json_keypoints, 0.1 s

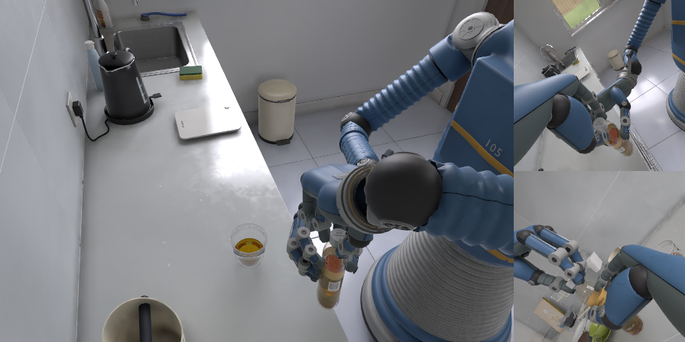R 703 201 1029, 28 96 -2, 96 -28 5, 41, tips 27 39 198, 37 106 199, 7 105 199, -22 103 193. L 706 208 1113, 1 0 -100, 4 100 0, 18, tips 29 -53 197, 42 -101 200, 10 -93 198, -19 -69 90. Camera 972 590 1702, -20 -70 -69, -96 28 0
{"right": {"points": [669.3, 86.3, 1031.9, 673.9, 209.9, 1027.4, 732.3, 192.9, 1030.7], "thumb": [27.4, 38.5, 198.4], "index": [36.7, 106.1, 199.3], "middle": [6.7, 104.5, 199.4], "ring": [-21.6, 102.7, 193.1]}, "left": {"points": [704.5, 208.4, 1233.3, 706.9, 227.5, 1113.3, 705.2, 189.3, 1113.3], "thumb": [28.6, -53.1, 197.5], "index": [42.2, -101.5, 200.2], "middle": [10.2, -93.1, 198.1], "ring": [-18.5, -68.6, 90.0]}}

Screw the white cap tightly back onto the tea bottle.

{"right": {"points": [671.3, 86.9, 1031.9, 680.2, 208.7, 1027.1, 724.7, 196.8, 1029.4], "thumb": [31.2, 88.9, 180.6], "index": [36.1, 79.0, 191.1], "middle": [7.5, 89.4, 193.8], "ring": [-21.6, 99.3, 192.1]}, "left": {"points": [703.2, 206.7, 1233.1, 704.3, 218.4, 1113.2, 703.0, 195.2, 1113.1], "thumb": [20.6, -78.6, 188.0], "index": [39.1, -83.0, 194.2], "middle": [10.7, -88.1, 196.5], "ring": [-18.5, -68.6, 89.9]}}
